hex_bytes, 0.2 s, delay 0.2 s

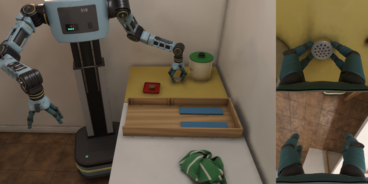R -441 708 815, 0 100 0, 98 0 19, 112, tips 19 -66 131, 19 66 131, -19 66 131, -19 -66 131. L 239 899 1447, 0 100 0, -98 0 -19, 45, tips 19 31 131, 19 -30 130, -19 -30 131, -19 30 131. Base. Camera 928, -2 57 82, 100 4 0

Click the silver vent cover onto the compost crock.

7FF8057FF8008008000008008008008008008008008008008008008008007FC8038008008008797FE7DD80080082C7FE80082E7FF8007D17FB800800800
